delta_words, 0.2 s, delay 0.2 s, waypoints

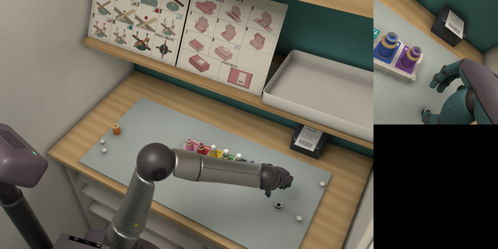R 247 1183 810, 0 100 0, 60 0 80, 41, tips 15 19 124, 23 74 126, 6 75 125, -10 40 66, -22 39 59. Base. Camera 1277, -3 72 69, 100 4 0

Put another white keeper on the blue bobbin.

R right 75 down 38 near 66 cw 1t500500500i500500500m500500500r500500499l500500500 B500501500
